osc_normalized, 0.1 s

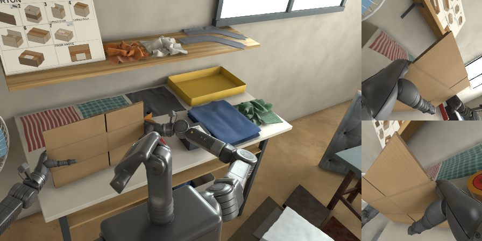R 592 -166 936, -7 96 -25, 100 7 1, 94, tips 15 -8 124, 21 101 126, 4 101 125, -13 101 121, -28 100 105. L 569 112 964, 10 -100 0, -100 -10 0, 94, tips 15 8 124, 21 -101 125, 4 -101 125, -13 -101 122, -28 -100 104. Base. Camera -346 271 1805, 65 -48 -60, -53 -84 10

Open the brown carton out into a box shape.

[-0.002, 0.003, 0.001, 0.000, 0.000, 0.000, -0.96, 0.000, 0.000, 0.000, 0.000, 0.000, 0.000, 0.000, 0.000, 0.000, 0.000, 0.000, 0.000, 0.000, 0.000, 0.000, 0.000, 0.002, 0.000, 0.000, 0.000, 0.000, -0.94, 0.000, 0.000, 0.000, 0.000, 0.000, 0.000, 0.000, 0.000, 0.000, 0.000, 0.000, 0.000, 0.000, 0.000, 0.000, 0.000, 0.000, 0.000]
